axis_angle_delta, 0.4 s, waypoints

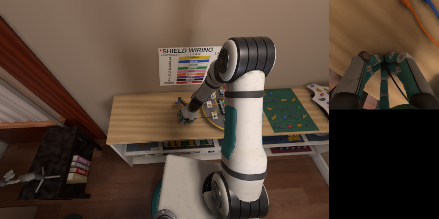R 482 145 17, 2 20 -98, -7 -98 -20, 17, tips 0 -16 144, 17 -5 145, 10 14 145, -10 14 145, -16 -5 145. Base. Camera 10 199 864, 53 9 -85, 16 -99 0

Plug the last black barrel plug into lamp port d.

position: -0.1 0.3 -0.2; rotation: -0.71 0.47 0.52 0.2; gripper: 0.1; thumb: 0.0 0.0 0.1; index: -0.4 0.1 -0.2; middle: -0.2 -0.3 -0.2; ring: 0.3 -0.4 -0.2; little: 0.5 0.2 -0.2
base: 0.0 0.0 0.0
